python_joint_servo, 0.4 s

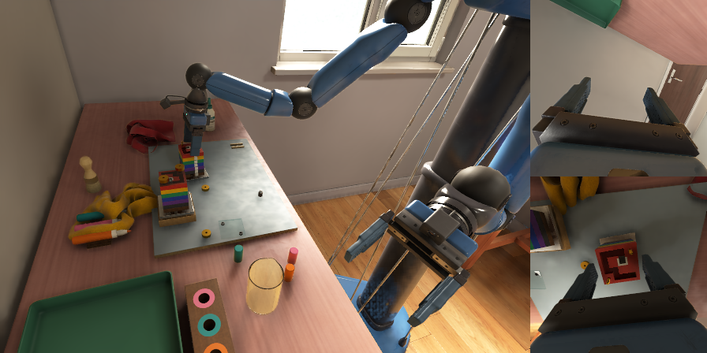R joints 15 35 73 3 -99 160, 648 -355 127, 15 1 -99, 10 -100 0, 80. L joints 17 -14 144 0 -57 8, 489 343 307, 91 28 -31, -33 93 -13, 94. Torso joints 843. Base. Camera 741 495 626, -32 -74 -59, -94 33 9
right.servo_j([0.261, 0.611, 1.267, 0.054, -1.732, 2.795])
right.gripper.move(0.080)
left.servo_j([0.301, -0.248, 2.507, -0.001, -1.000, 0.139])
left.gripper.move(0.094)
torso.move(0.843)
base.move(0.000, 0.000, 0.000)

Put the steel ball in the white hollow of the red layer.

right.servo_j([0.247, 0.594, 1.448, 0.078, -1.922, 2.607])
right.gripper.move(0.040)
left.servo_j([0.302, -0.248, 2.508, 0.000, -1.001, 0.138])
